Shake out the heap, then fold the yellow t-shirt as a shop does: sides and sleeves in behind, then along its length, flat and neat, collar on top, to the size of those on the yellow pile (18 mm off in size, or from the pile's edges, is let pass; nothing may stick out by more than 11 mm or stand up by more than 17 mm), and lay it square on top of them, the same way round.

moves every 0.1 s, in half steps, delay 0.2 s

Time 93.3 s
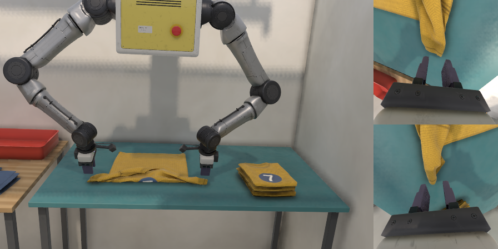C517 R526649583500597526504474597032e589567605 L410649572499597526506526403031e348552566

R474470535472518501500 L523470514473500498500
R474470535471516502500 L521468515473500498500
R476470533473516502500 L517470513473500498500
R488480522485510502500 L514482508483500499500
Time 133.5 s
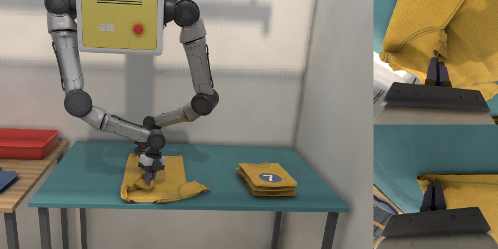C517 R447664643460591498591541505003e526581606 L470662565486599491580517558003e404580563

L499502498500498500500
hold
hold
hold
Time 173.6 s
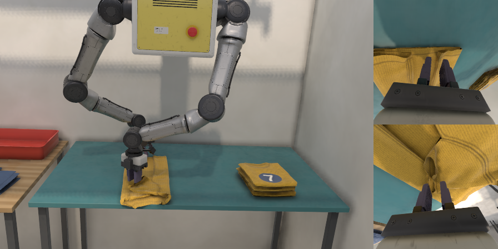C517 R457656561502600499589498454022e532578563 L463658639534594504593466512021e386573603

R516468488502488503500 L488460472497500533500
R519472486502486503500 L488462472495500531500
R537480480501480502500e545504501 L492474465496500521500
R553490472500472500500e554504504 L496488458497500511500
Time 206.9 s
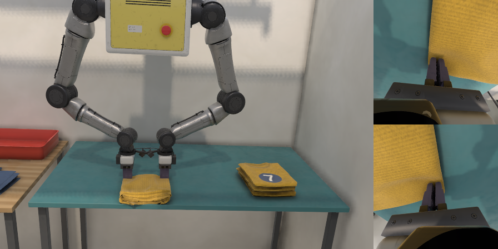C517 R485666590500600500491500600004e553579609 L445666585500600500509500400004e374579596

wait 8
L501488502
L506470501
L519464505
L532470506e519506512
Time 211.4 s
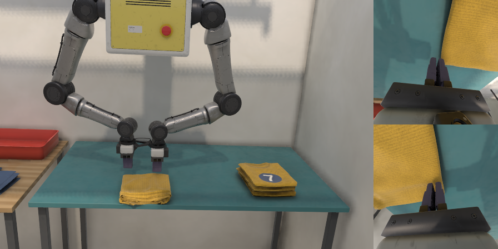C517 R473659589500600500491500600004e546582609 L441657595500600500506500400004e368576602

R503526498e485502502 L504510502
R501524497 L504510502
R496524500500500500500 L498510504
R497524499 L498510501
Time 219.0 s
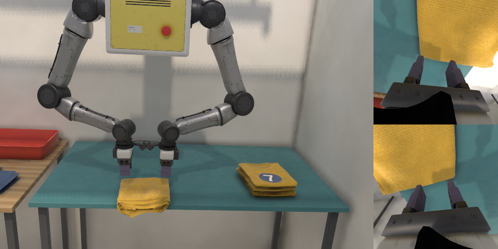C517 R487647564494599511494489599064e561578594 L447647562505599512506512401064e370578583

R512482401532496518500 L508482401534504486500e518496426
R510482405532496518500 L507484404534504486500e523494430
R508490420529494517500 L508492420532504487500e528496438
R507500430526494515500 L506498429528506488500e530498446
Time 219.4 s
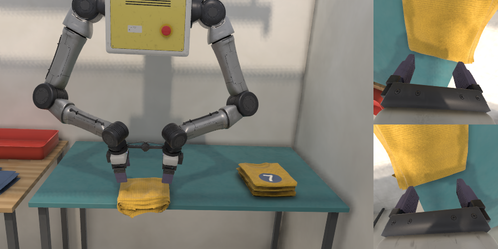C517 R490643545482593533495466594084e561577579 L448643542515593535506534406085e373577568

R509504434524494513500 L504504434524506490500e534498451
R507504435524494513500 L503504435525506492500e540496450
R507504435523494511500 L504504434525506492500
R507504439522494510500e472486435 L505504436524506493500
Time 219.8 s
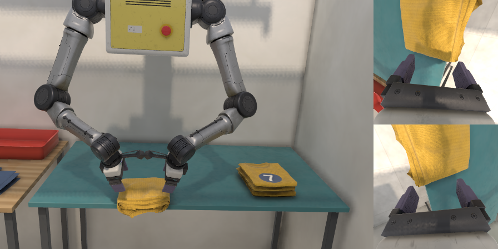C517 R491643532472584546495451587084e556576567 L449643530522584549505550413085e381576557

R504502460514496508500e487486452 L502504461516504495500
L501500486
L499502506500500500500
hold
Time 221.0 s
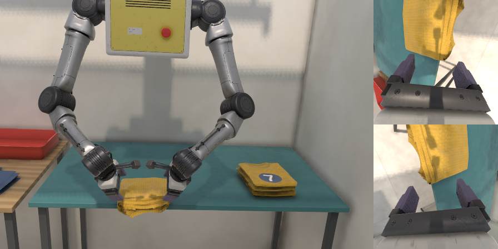C517 R492644524466577554496442581084e554576558 L449644521527577558505559419085e386577550

Re510522501 Le487522501
Re512526500 Le486526499
Re513528499 L500498500e486528499
Re513530499 Le487530501
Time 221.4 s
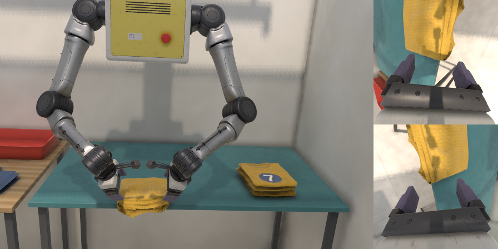C517 R492644524466577554496442581084e556581559 L449644521527577558505559419085e383582550

Re513530499 Le486532499
Re513534499 Le486534499
Re513536499 Le486536499
Re513536499 Le487538498
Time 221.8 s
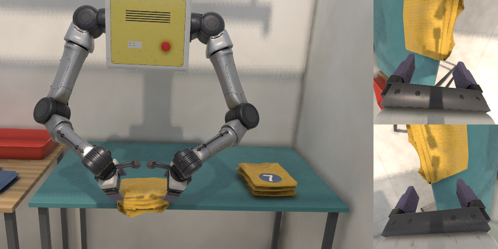C517 R492644524466577554496442581084e559587559 L449644521527577558505559419085e380589550

Re512536497 Le488536496
Re511536495 Le488536496
Re511534495 Le488536496
Re510534494 Le491536496
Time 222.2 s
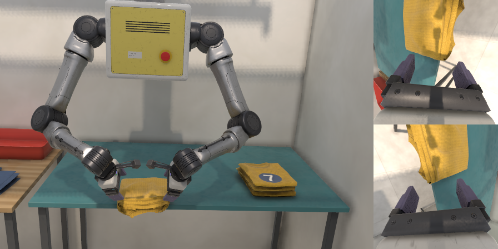C517 R492644523466577554495442581084e562595559 L449644521527577558505559419085e378597550

Re509534495 Le492536495
Re507534493 Le492536495
Re507534493 Le492536495
Re507534493 Le493536493
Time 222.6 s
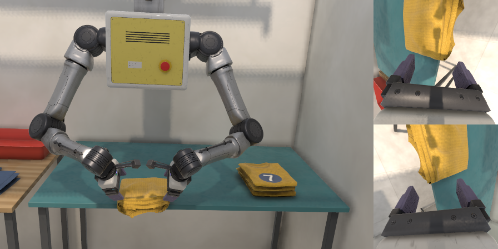C517 R492644524466577554496442581084e564602558 L450644521527577558505559419085e376604548

Re507536493 Le493536493
Re505536492 Le495538491
Re504536491 L500500500e496536493
Re504534491 Le498536492
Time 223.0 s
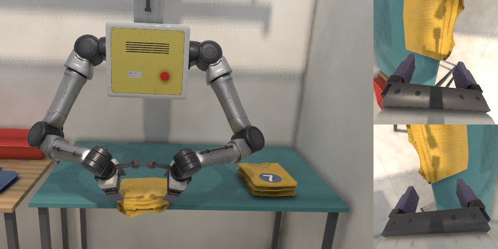C517 R492644524466577554495442581084e566609556 L449644521527577558505559419085e375612547

Re504534491 Le498536492
Re503534489 Le496536490
Re503534489 Le498536489
Re503534489 Le498536489
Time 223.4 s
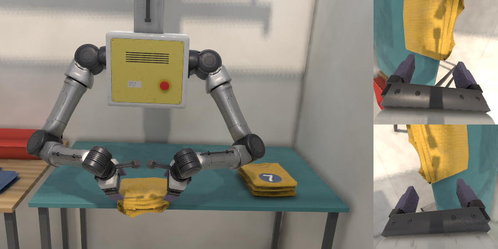C517 R492643524466577554496442581084e567617554 L449644521527577558505559419085e374620545

R500500500e500534488 Le501534490
Re501528490 Le499528491
Re499522491 L500502500e500522493
R500502500e500518493 Le501518494
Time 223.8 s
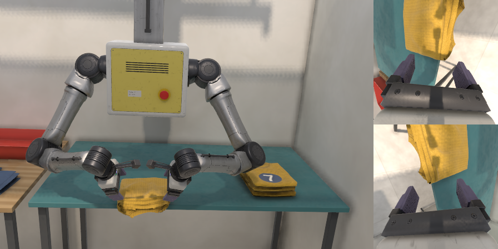C517 R492643524466577554496442581084e568624552 L449644521527577558505559419085e374627543

Re500516493 Le501516494
hold
Re500510496 Le501510497
R500502500
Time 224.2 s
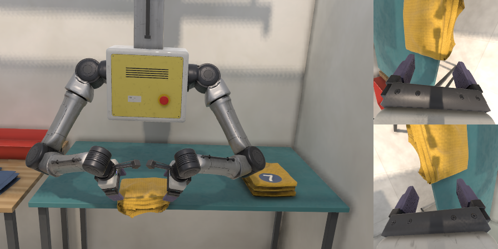C517 R492644524466577554496442581084e568627551 L449644521527577558505559419085e374630542

hold
hold
hold
R500512493513500502510e500496488 L500514493512500500509e498496489
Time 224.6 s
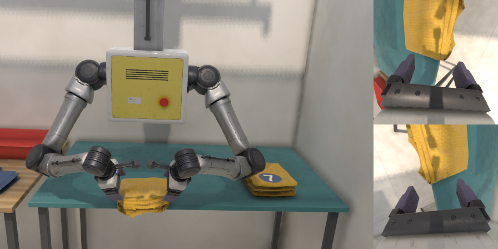C517 R492644523466577554496442581084e568627551 L449644521527577558505559419085e374631541

R501524483525498503500e500488477 L501524483525502499500e498488478
R501528476530496503500e499484472 L500528474529504498500e499482472
R503528475530496503500e497482472 L500528474529504498500e502480473
R501530478531498505500e491484470 L500530477531502500500e507482472
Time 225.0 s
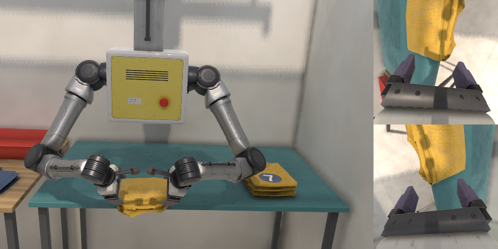C517 R492648520464566566496429570094e568625547 L450648517528566569504572430086e374629538

R501530478531498505500e488486470 L499530479531502500500e511484472
R501530483528498504500e486488473 L500530484529502501500e512486474
R502530492527498502500e486490478 L499532491527502502500e514488477
R503534498529500501500e482492478 L500536496527500502500e518490480
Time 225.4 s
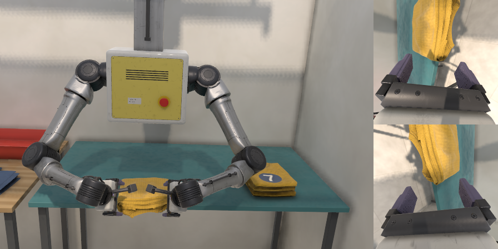C517 R493654516461551577497416554094e565622541 L449654514529551581503584446094e376625532

R503534498529500501500e478494476 L501536497529500501500e522492479
R501532494526500500500e474494476 L499534494527500502500e527494479
R501532494526500500500e472496477 L497534495527500502500e531494481
R500528504527500502500e471498483 L499530503527500502500e531496486
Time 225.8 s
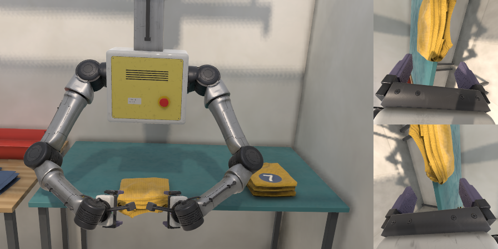C517 R493661515461534586498407536094e561621536 L449661513529534590502593464094e381623527

R498524513529500501500e474502488 L501528513527500502500e529500489
R497522518529500501500e473504491 L503524520527500502500e528502492
R498520515526500500500e473504491 L502522518526500500500e529504494
R498512508514500501500e482502494 L501514509516500500500
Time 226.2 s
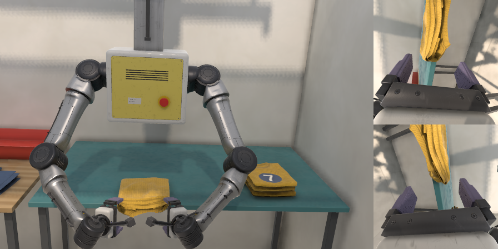C517 R493666517460514591499401515094e555621533 L449667515529515595501599484094e387623525

Re493500497
R500500500500500500500
hold
R499502503 L499500503
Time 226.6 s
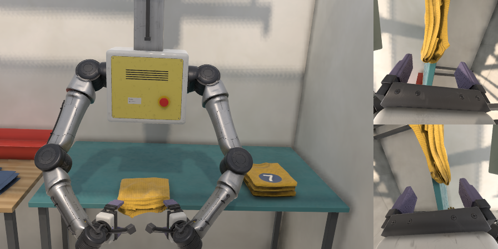C517 R493668518460508591499400508094e553621532 L450669516529508595501600491094e390624525

R494502518504506500500 L503500517504494502500e500498496
R489500532507512500500 L507500531508488502500e503496493
R485498540510514501500e490504499 L508500540508486502500e506494491
R486500539509514499500e491496494 L508500540508486502500e506494494
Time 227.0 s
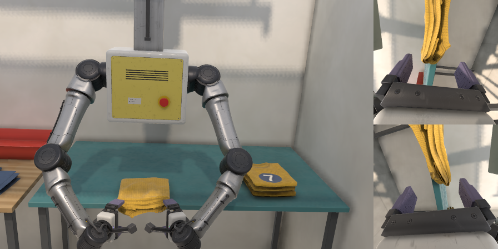C517 R491668523465505594500400505094e552623533 L450669520523505597500600495094e390623524

R490500530507512500500e492498495 L505498532506490501500e505498497
R493500523504508500500 L503498524504492500500
R494498520503506501500 L501498521504494500500
R495500519503506501500 L503500520503494501500
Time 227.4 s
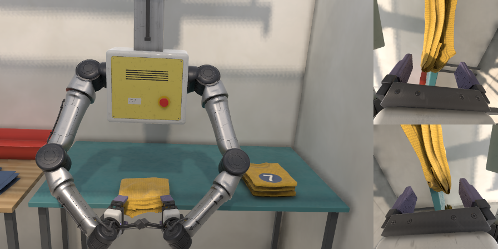C517 R489668529473500596500400500094e551623533 L451669527516501599500600499094e391623523

R495500519503506501500 L503498520503494501500
R494500518503506501500 L502498518503494501500
R497498511 L500500512
L500500504
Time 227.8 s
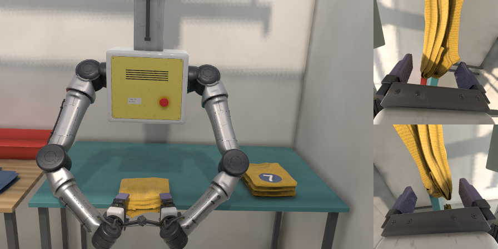C517 R488668532476499597500400499094e550624533 L452668530512499599500600501094e391624524

hold
hold
R500500500500500500460 L500498500500500500460
R498500501500500500460 L500496500502498499460
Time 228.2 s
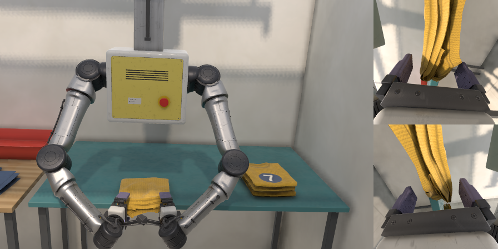C517 R488667533477498597500400498094e550624534 L452668531512499599499600501094e391624525

R499498503500500500460 L500496500502498499460
L500496500500500500500
R500498500500500500460 L500496500
R500498500500500500460 L500494500
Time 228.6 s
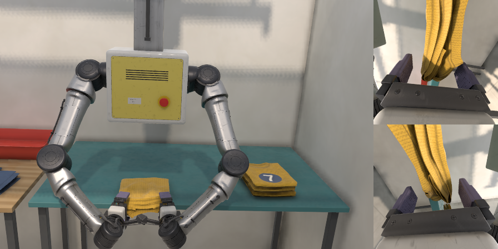C517 R488667533477498597500400498083e551624534 L452668531511498599500600502094e391624524

R500496500500500500460 L500496500500500500460
R501498502500500500460 L500496500500500500460
R500498500500500500460 L501496502500500500460
R500498500500500500460 L498496501500500500460
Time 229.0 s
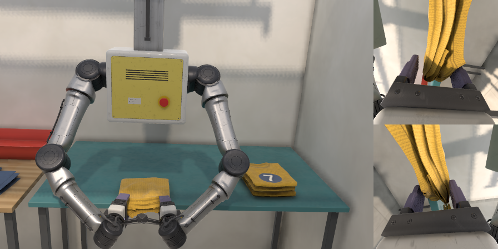C517 R488666533477498597500400498047e551623534 L452667531511498599500600502061e390623524

R500498500500500500490 L498498501502500499460
R500500500500500500490 L500500500502500499490
R500500500500500500490 L501500502500500500490
R500500500500500500494 L500500500500500500490
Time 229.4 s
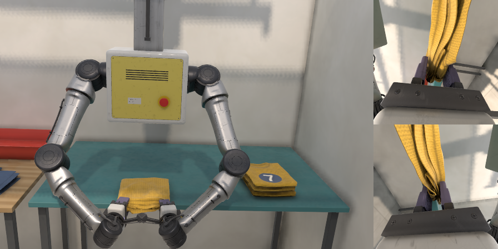C517 R488666533477498597500400498012e551623534 L452666531512498599500600502025e390623524

L500500500500500500490
L500500500500500500490
L500500500500500500490
L500500500500500500490
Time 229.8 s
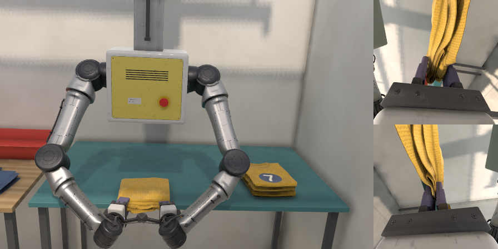C517 R488666533477498597500400498007e551623534 L452666531512498599500600502020e390623524

L500500500500500500492
L500500500500500500492
L500500500500500500490
L500500500500500500494
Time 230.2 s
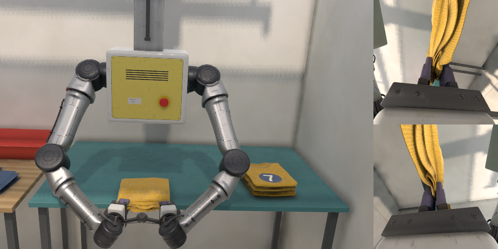C517 R488666533477498597500400498007e551623534 L452666531512498599500600502009e390623524

hold
L500500500500500500495
L500500500500500500495
hold
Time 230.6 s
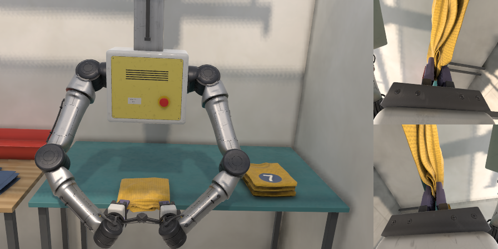C517 R488666533477498597500400498007e551623534 L452666531512498599500600502008e390623524

hold
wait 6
R501492502492500498500 L500492500491500501500
R499484503485500498500 L500484500483500499500
R500482500481500500500 L500482500480500498500
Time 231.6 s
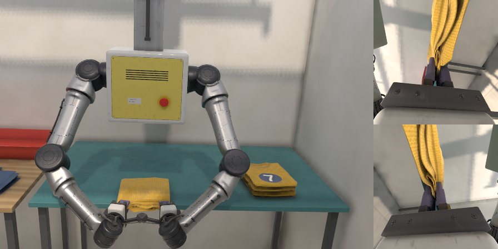C517 R488665534477502597499400502007e552623533 L452665531512502599500600498008e389623524

R500482500481500500500 L500482500480500498500
R500482500480500498500 L501482502480500498500
R500482500480500498500 L500482500480500498500
R500482500481500500500 L500482500481500500500
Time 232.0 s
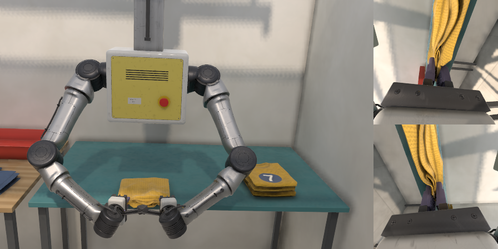C517 R488661534477516596498401517007e558619532 L452661532511516598502599484008e383619522

R500482500481500500500 L499482498479500501500
R500482500480500498500 L500482500480500498500
R500480500480500498500 L500482500480500498500
R500482500480500498500 L500480500480500498500
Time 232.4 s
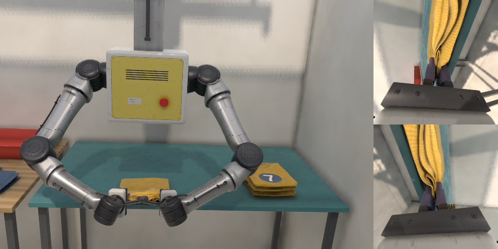C517 R488658534477528593498404529007e563615531 L452658532511529595502596471008e378615521

R501482497481500500500 L500482500481500500500
R501488497488500500500 L499490498488500500500
R500496500 L500496500
hold
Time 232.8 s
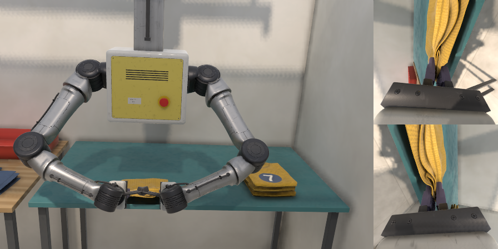C517 R488655534478540589497409540007e567612531 L452655531511540591502591459008e375612519

hold
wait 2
R500498500 L500498500
R500490500e500490500 L500490500e498490501
R500480500e500480500 L499480498e498480501
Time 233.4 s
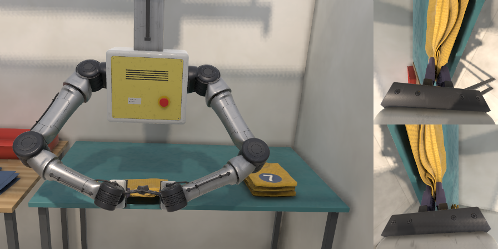C517 R488654534478540589497408540007e567612531 L452654532511540591503591460008e375612519

R499472498e500470500 L499472498e498470501
R500464500e500464500 L500464500e500462500
R500456500e500456500 L500456500e499456498
R500448500e502454499 L500448500e496452498
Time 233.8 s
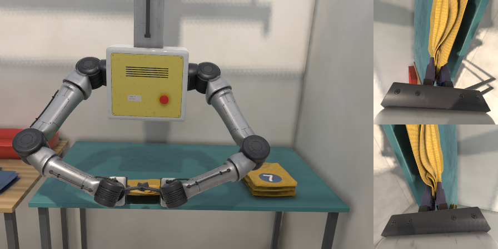C517 R488649534478540589497408540007e567606531 L452648532511540591503591460008e374606519

R500450500e502454499 L500450500e497454499
R500452500e502454499 L499454498e497456499
R502458499e500458500 L500458500e498458501
R502458499e500458500 L500458500e500458500
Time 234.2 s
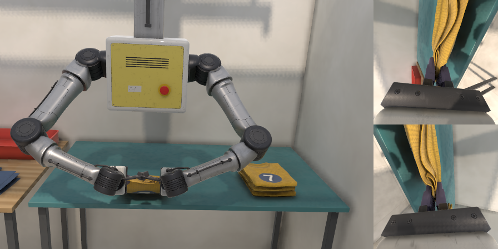C517 R488638534478540589497408540007e567596530 L452638532512540591503591460008e374596519

R500458500e500458500 L500456500e500456500
R500460500e500458500 L500458500e500458500
R500458500e500458500 L500458500e500458500
R500458500e500458500 L500460500e500458500
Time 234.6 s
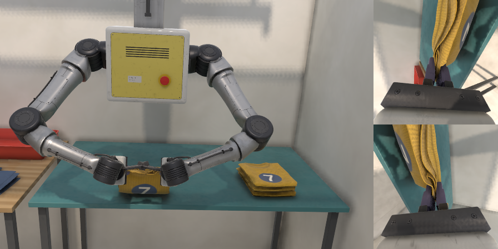C517 R488630534478540589497408540007e567587531 L452630532511540591503591460008e374587519

R500460500e500458500 L500460500e500458500
R500458500e500458500 L500458500e500458500
R500458500e500458500 L500458500e500458500
R500456500e500458500 L500458500e498458501
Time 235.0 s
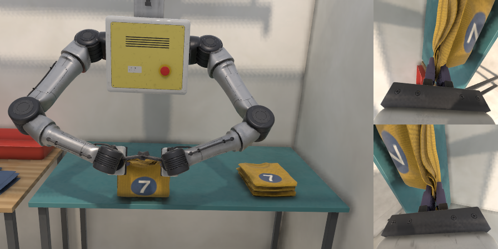C517 R488621534478540589497408540007e567578530 L452621532511540591503591460008e374578519

R500460500e500458500 L500460500e500458500
R500458500e500458500 L500458500e500458500
R500460500e500458500 L502460499e500458500
R500460500e500458500 L502460499e500458500
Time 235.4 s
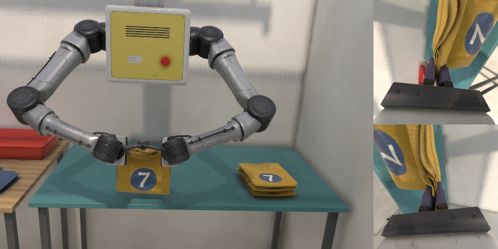C517 R488612534478540589497408540007e567569530 L452612532511540591502591460008e374569519

R500460500e500458500 L500460500e498458501
R499456498e500458500 L499456498e497456499
R499458498e500458500 L499458498e498458501
R500458500e500458500 L500458500e498458501
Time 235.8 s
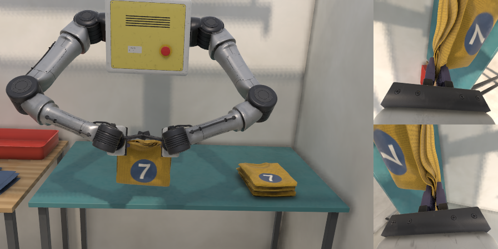C517 R488602534478540589497408540007e567560530 L452602532512540591503591460008e374560519

R501458502e500458500 L501458502e498458501
R500458500e501458502 L500458500e498458501
R500460500e500458500 L499460498e500458500
R500466500e498462501 L500466500e501460502
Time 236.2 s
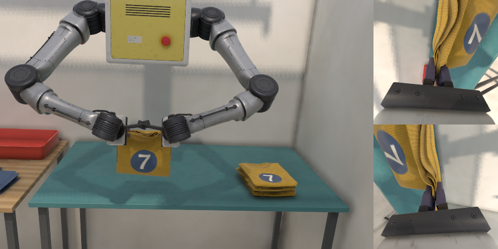C517 R488595534478540589497408540007e567552530 L452594532512540591503591460008e374552519

R500474500e497468502 L500474500e501466502
R500484500e498480501 L500484500e501478502
hold
hold
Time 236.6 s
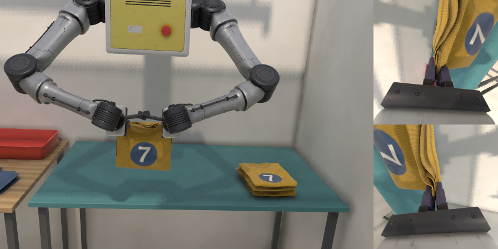C517 R488588534478540589497408540007e567545531 L452588531512540591503591460008e375545519

hold
hold
hold
hold
